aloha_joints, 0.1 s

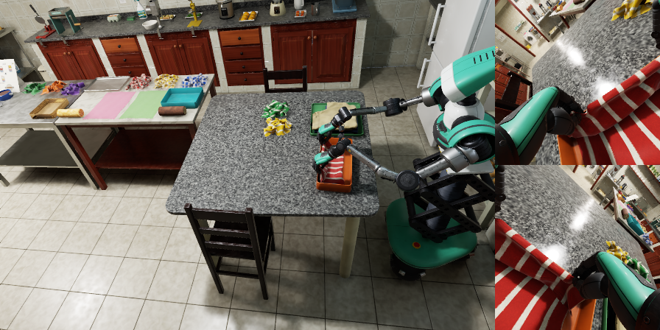R joints 62 18 -45 76 26 -76 35, 665 -104 861, -1 0 -100, 100 2 -1, 0, tips 17 52 120, 22 60 127, 4 55 124, -13 51 122, -27 53 109. L joints 64 22 -48 74 32 -72 31, 675 118 862, 0 0 -100, -100 8 0, 0, tips 14 -50 120, 21 -59 126, 2 -58 126, -13 -51 121, -27 -53 109. Torso joints 223. Base. Camera 651 1405 2109, 24 -70 -68, -97 -21 -13
[1.118, 0.379, -0.834, 1.290, 0.558, -1.248, 0.542, 0.00, 0.014, -0.050, 0.120, 0.021, -0.059, 0.126, 0.002, -0.058, 0.126, -0.013, -0.051, 0.121, -0.027, -0.053, 0.109, 1.077, 0.321, -0.785, 1.320, 0.452, -1.330, 0.611, 0.00, 0.017, 0.052, 0.120, 0.022, 0.060, 0.127, 0.004, 0.055, 0.124, -0.013, 0.051, 0.122, -0.027, 0.053, 0.109, 0.223, 0.000, 0.000, 0.000]

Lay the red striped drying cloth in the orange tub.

[1.091, 0.392, -0.834, 1.310, 0.544, -1.225, 0.552, 0.00, 0.020, -0.075, 0.105, 0.019, -0.036, 0.116, 0.004, -0.046, 0.120, -0.013, -0.051, 0.121, -0.027, -0.053, 0.109, 1.051, 0.328, -0.788, 1.337, 0.439, -1.315, 0.623, 0.00, 0.020, 0.075, 0.105, 0.020, 0.035, 0.116, 0.005, 0.047, 0.121, -0.013, 0.052, 0.122, -0.027, 0.053, 0.109, 0.223, 0.000, 0.000, 0.000]
